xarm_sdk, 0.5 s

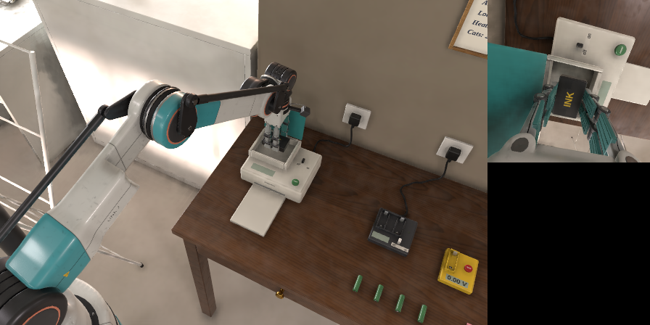R 697 512 906, 0 0 -100, -71 -71 0, 49. Camera 345 -337 1932, 17 60 -78, 96 -29 -1
arm.set_servo_cartesian([697.2, 511.6, 906.0, -179.8, -0.1, -45.1])
arm.set_gripper_position(348)

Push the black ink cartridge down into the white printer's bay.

arm.set_servo_cartesian([698.5, 511.5, 870.1, -179.8, -0.2, -45.1])
arm.set_gripper_position(285)
